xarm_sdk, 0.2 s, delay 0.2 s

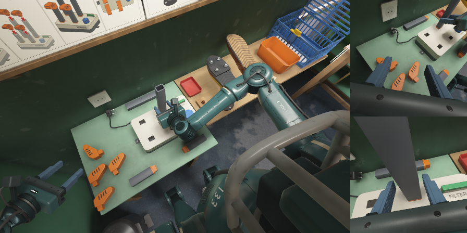R 516 27 131, 87 5 -49, 6 -100 0, 52. L 382 406 244, 55 -56 -61, -71 -70 0, 64. Base. Camera 169 149 797, 37 -21 -90, -45 -89 2
right.set_servo_cartesian([515.7, 26.6, 131.4, 179.7, -60.5, 3.9])
right.set_gripper_position(401)
left.set_servo_cartesian([382.1, 405.5, 244.2, -179.8, -52.2, -45.8])
left.set_gripper_position(492)
base.move(0.0, 0.0, 0.0)

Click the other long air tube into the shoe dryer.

right.set_servo_cartesian([496.2, 22.5, 151.7, 178.7, -59.4, 4.7])
left.set_servo_cartesian([401.1, 380.7, 233.8, -178.9, -52.1, -48.8])
left.set_gripper_position(546)
base.move(-0.2, -0.2, 0.0)
